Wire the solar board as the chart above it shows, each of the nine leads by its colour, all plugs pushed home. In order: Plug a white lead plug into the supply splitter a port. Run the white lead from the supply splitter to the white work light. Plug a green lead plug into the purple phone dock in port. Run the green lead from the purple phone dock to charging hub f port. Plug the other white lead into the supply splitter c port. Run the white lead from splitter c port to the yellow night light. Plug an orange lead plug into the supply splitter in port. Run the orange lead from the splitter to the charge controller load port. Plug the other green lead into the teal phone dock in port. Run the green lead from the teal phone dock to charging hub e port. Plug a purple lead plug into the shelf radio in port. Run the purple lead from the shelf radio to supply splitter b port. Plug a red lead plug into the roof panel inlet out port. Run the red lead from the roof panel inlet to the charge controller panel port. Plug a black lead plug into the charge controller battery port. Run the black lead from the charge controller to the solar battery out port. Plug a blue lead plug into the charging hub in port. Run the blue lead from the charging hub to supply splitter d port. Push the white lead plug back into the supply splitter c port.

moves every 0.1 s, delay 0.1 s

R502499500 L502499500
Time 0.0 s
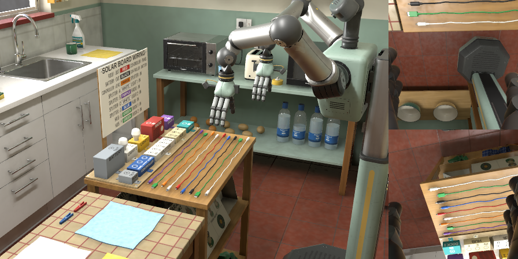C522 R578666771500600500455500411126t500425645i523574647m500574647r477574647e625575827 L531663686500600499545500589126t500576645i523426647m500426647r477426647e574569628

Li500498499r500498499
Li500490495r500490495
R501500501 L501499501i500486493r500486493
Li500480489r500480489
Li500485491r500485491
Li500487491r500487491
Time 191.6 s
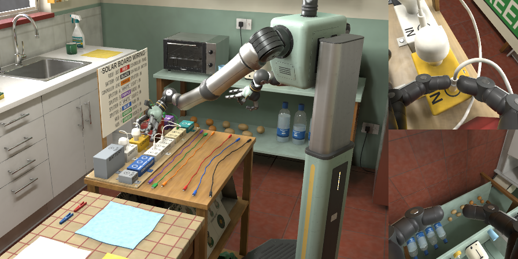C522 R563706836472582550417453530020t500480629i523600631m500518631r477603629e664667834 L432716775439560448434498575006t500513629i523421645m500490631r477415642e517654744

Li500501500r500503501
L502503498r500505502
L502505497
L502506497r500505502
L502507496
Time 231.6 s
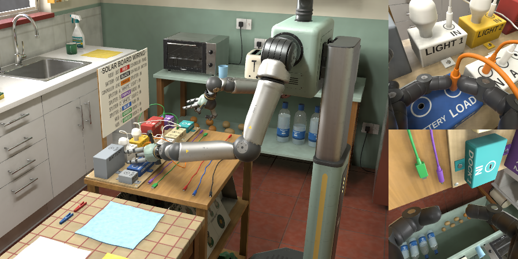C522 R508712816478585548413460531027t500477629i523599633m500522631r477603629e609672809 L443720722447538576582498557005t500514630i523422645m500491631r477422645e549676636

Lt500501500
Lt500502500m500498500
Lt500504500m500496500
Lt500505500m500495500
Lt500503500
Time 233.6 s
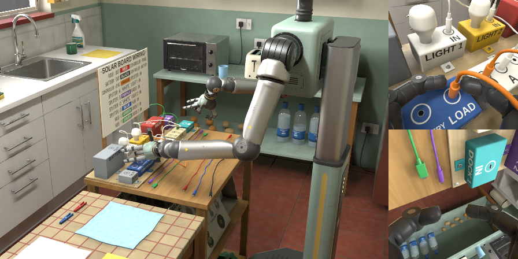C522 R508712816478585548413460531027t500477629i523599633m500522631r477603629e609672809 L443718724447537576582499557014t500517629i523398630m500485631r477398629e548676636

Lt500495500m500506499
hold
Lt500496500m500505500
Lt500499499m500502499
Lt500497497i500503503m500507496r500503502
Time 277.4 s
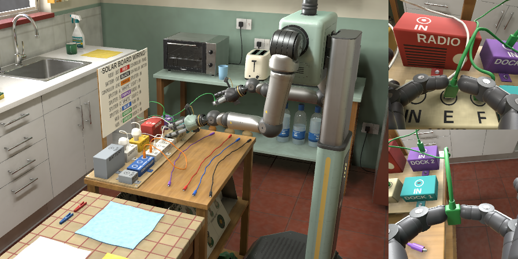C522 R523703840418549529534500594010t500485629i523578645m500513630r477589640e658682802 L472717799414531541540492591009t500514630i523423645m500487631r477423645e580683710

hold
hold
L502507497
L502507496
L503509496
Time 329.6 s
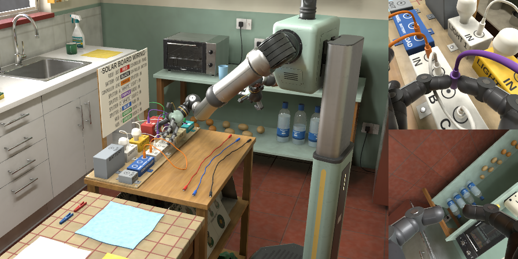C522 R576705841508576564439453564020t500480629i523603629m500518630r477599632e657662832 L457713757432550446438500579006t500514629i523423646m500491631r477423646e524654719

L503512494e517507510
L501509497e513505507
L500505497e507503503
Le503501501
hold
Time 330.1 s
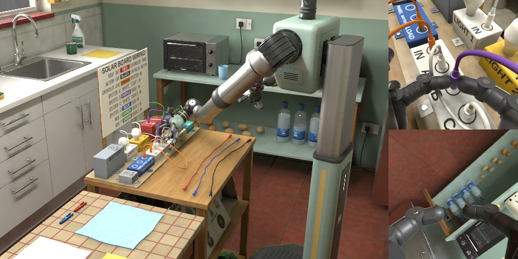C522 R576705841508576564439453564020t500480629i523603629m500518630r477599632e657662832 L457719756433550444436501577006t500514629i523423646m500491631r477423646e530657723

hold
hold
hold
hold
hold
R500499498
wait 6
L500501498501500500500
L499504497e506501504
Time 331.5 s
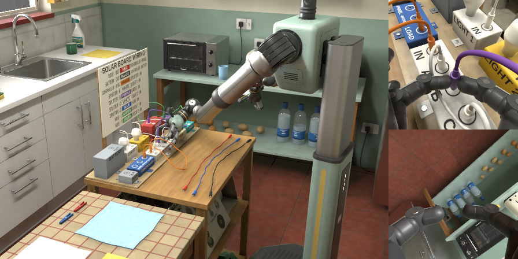C522 R576705841508576564439453564020t500480629i523603629m500518630r477599632e657662832 L457719756433550444436501577006t500514629i523423646m500491631r477423646e530657723

L499504497501499500500e508501506
L500503498e506500506
L500502498e504500504
R500499499 L501502498
Lt500493496i500499500m500512493r500499499
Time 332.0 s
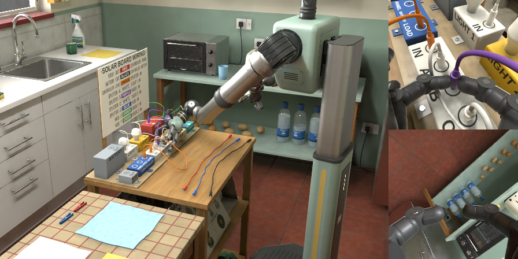C522 R576705841508576564439453564020t500480629i523603629m500518630r477599632e657662832 L457721756434550444436500576006t500514629i523423646m500491631r477423646e533657724

Lt500492495m500514491
Lt500490494m500516490
Lt500489494m500517489
Lt500488493m500519487
Lt500487492m500521486
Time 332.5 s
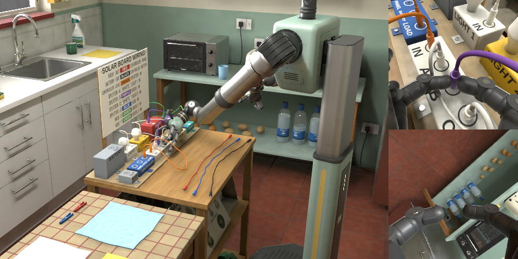C522 R575705841508576564439453564020t500480629i523603629m500518630r477599632e657662832 L457721756434550445436500577005t500514629i523422645m500491631r477422645e534657725

hold
Lm500521485
hold
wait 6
L501501498499500502500t500485491m500523484
L502501499498500504500t500484490m500524482
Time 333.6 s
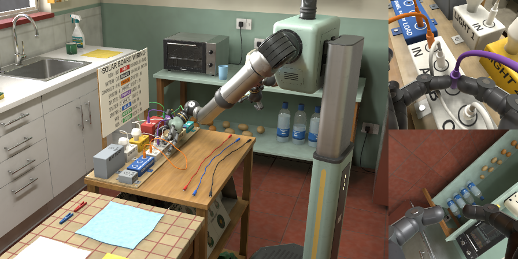C522 R575705841508576564439453564020t500480629i523603629m500518630r477599632e657662832 L457721756433550444436499577005t500514629i523422645m500491631r477422645e534657725

L503502499498500503500
L502503499t500484489
L502504498
L501505498
hold
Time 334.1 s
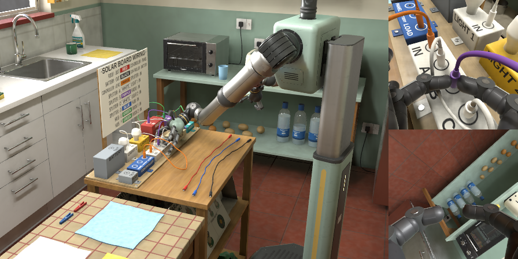C522 R576705841508576564439453564020t500480629i523603629m500518630r477599632e656662832 L457722756432546443436499576005t500513630i523422645m500490631r477422645e536657727

hold
hold
hold
hold
hold
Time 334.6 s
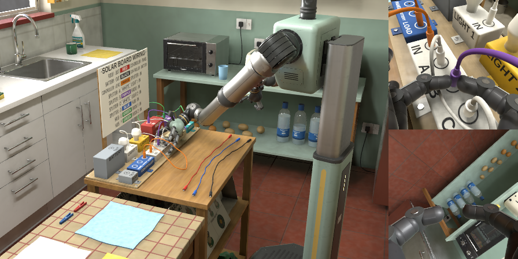C522 R575705841508576564439453564020t500480629i523603629m500518630r477599632e656662832 L457722756432546443436499576005t500513630i523422645m500491631r477422645e537657728

L501500498
L501499498t500486491i500500499m500522485
Lt500490493i500494496m500516489r500494497
Lt500497497i500486492m500504496r500486492
Lt500503499i500481489m500495499r500481489
Li500484490m500494499r500482488
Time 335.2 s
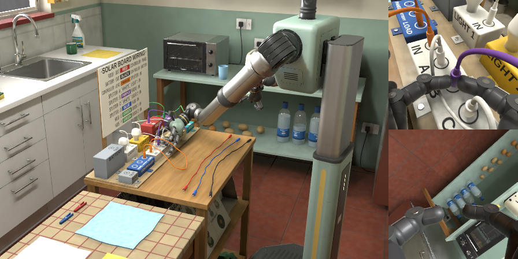C522 R575705841508576564439453564020t500480629i523603629m500518630r477599632e657662832 L457722756432546443436499576005t500514630i523417642m500491631r477417642e536657727

Lt500504500i500488491m500493500r500487490
Lt500502500i500492494m500494501
hold
L500498499
L500494498501500499500r500497497
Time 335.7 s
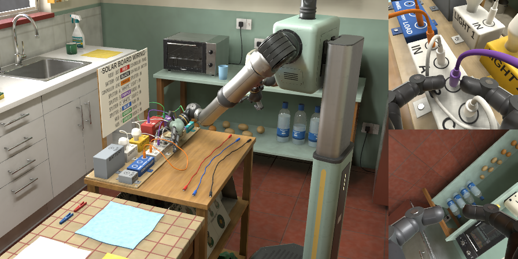C522 R575705841508576564439453564020t500480629i523603629m500518630r477599632e657662832 L457722756432546443436499576016t500517629i523398630m500483630r477401632e536657727

L499490497502500498500
L498491496502500498500m500501500
L497494495502500498500m500502500r500497498
L498497496
Lr500496496
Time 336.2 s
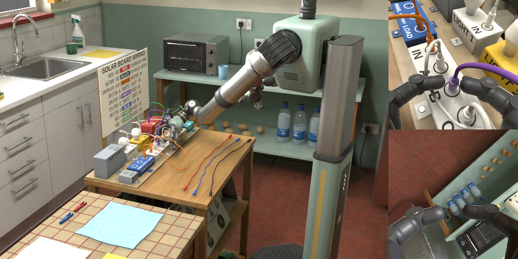C522 R575705841508576564439453564020t500480629i523603629m500518630r477599632e657662832 L457720756433550445436499577016t500517629i523398629m500483631r477402633e533657724

Lm500501500
hold
Lr500499499
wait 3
L500499498
Lt500498500m500502500
Lt500495500m500505500
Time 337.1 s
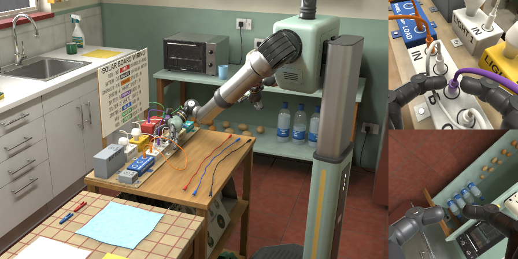C522 R575705841508576564439453564020t500480629i523603629m500518630r477599632e657662832 L456719755433550445436499577014t500517629i523398629m500485630r477398629e533657724

hold
Lt500496500m500505500
Lt500501500m500502500
Lt500498499i500501501m500505498r500501501
L500499498t500497498i500503503m500506497r500504503
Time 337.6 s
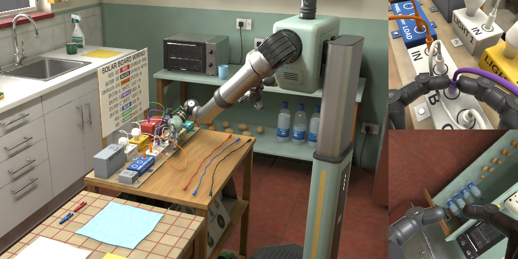C522 R575705841508576564439453564020t500480629i523603629m500518630r477599632e657662832 L456719755433550445436499577007t500514629i523398629m500489631r477398629e533657724

L500500497i500504504r500505504
L499501497t500496498i500504504r500505504
L500504497i500504503m500506497r500504503
L502506498t500496498i500503502m500507496r500504503
L502506498t500495498i500503502m500508496r500505504
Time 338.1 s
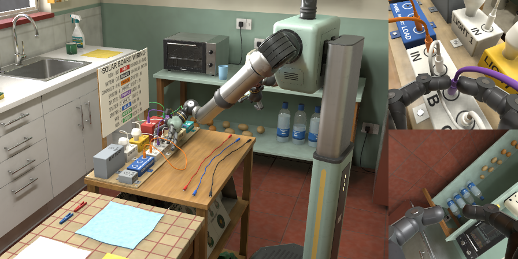C522 R576705841508576564439453564020t500480629i523603629m500518630r477599632e657662832 L456720755433550445436498577005t500513628i523403634m500490630r477403634e533657724

Li500505504
Lt500494498i500506504m500510495r500505503
Lt500494497r500506504
Lt500493497m500511494r500506504
Li500504502m500512494r500505503
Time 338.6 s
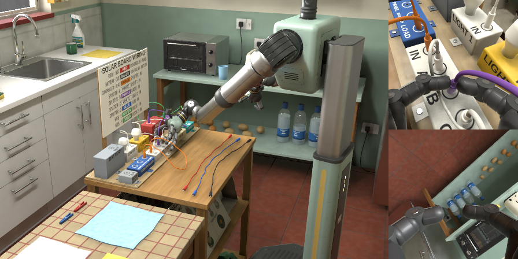C522 R576705841508576564439453564020t500480629i523603629m500518630r477599632e656662832 L456720755433550445436498577005t500513628i523410639m500490630r477411639e533657725

Li500505503m500513493r500505503
L501504494t500492496i500506503m500514492r500505503
L501505493i500506503r500505503
L501507493t500491495i500506503m500515491r500505502
L502508494
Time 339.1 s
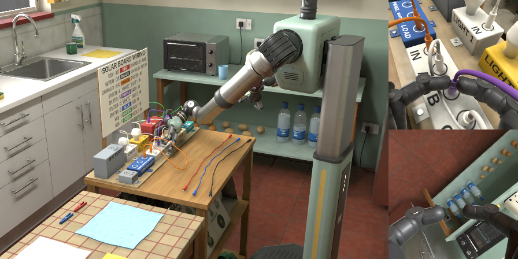C522 R576705841508576564439453564020t500480629i523603629m500518630r477599632e656662832 L456721755433550445436498577005t500513628i523417643m500490630r477418643e533657724

L503507495i500504502r500503501
L504509495
L504511494
L504513494
hold
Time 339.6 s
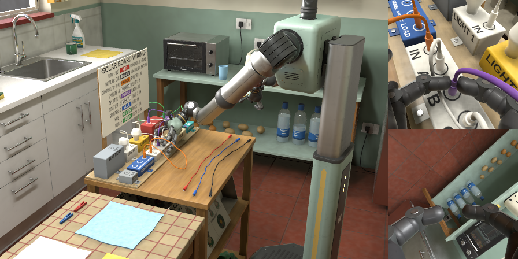C522 R576705841508576564439453564020t500480629i523603629m500518630r477599632e656662832 L456721755433550446436497577005t500513628i523421645m500490630r477421644e533657724

hold
hold
hold
hold
hold
L502502496
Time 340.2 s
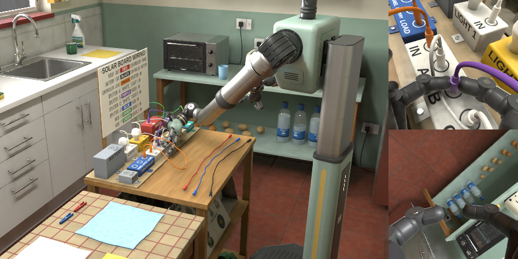C522 R576705841508576564439453564020t500480629i523603629m500518630r477599632e656662832 L456723754433550445436498577006t500514628i523422645m500490630r477421644e534658724

L501500498m500514492
L501499498t500493497i500494497m500509495r500494498
Lt500500499i500486492m500501499r500484491
Lt500504501i500479487m500494501r500482489
Lt500505501i500483488m500493501r500486490
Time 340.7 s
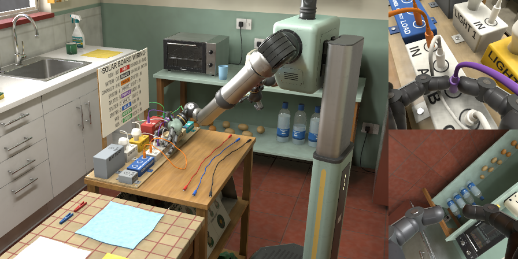C522 R575705841508576564439453564020t500480629i523603629m500518630r477599632e656662832 L456723755433550445436499577007t500514628i523413641m500489630r477412640e534658725

Li500488491m500493501r500488491
Lt500503501m500494500
hold
L501497499t500501500m500497500
L504489502t500504500m500494500
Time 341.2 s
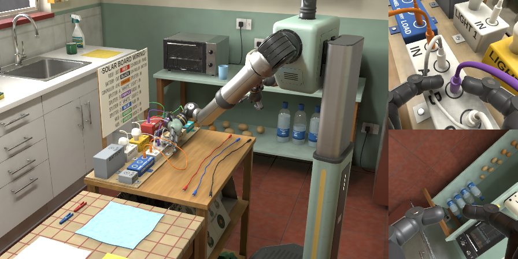C522 R575705841508576564439453564020t500480629i523603629m500518630r477599632e657662832 L456723754434550445436499577020t500519629i523398629m500481630r477397629e534658725

L507480505499500499500t500507500m500491500
L507473507497500496500t500510501m500491500e492490506
L506469509495500493500t500510501e490485510
L506468514494500489500e492480516
L506470519493501486500t500504500e496478518
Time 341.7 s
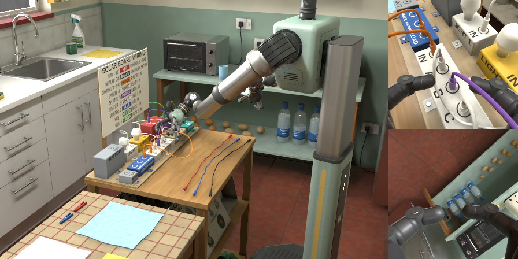C522 R575705841508576564439453564020t500480629i523603629m500518630r477599632e657662832 L459711759437553443437508577039t500528629i523398630m500472631r477397629e531654727

L503480518494506488500e496487508
L499492512495512492500t500501499
L498499508495516494500
L498500506496517494500
L499500505497517494500
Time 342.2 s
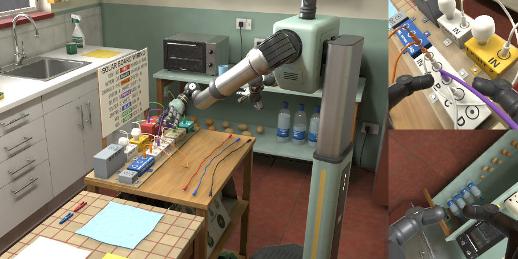C522 R575705841508576564439453564020t500480629i523603629m500518630r477599632e657662832 L459705768437558448456527585042t500531628i523398630m500471631r477397629e527648729

L499500504497516494500e485505477
L501501503496516494500e484506474
L502501501497517494500
L503501500497518495500t500500501
L504501499497517495500
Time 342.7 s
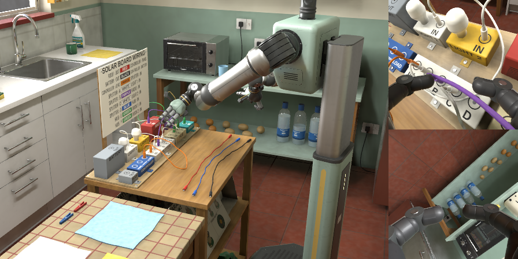C522 R575705841508576564439453564020t500480629i523603629m500518630r477599632e657662832 L459706771430563466488537592042t500531628i523398630m500471631r477397629e519651716

L505501498496517494500
L506501496496517494500
L507501495497516495500
L508502494497517496500
L509502493496517496500
